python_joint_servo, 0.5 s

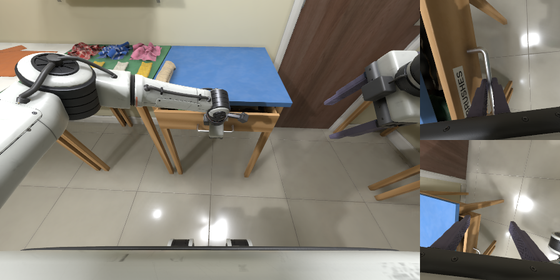R joints 93 79 -73 125 -97 89 138, 442 -347 901, 42 -2 -91, -91 4 -42, 91. L joints 92 3 -113 77 72 -62 -9, 571 -25 700, 42 -2 -91, -91 4 -42, 12. Torso joints 216. Base. Head 0 52. Camera 145 0 1178, 62 0 -78, 0 -100 0
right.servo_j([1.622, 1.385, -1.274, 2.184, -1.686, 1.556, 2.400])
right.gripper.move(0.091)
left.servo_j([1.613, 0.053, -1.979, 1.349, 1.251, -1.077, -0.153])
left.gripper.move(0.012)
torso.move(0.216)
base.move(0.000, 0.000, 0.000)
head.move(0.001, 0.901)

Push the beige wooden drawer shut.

right.servo_j([1.621, 1.384, -1.274, 2.182, -1.686, 1.555, 2.399])
left.servo_j([1.580, 0.014, -1.959, 1.182, 1.270, -1.047, -0.276])
left.gripper.move(0.000)
head.move(0.004, 0.901)
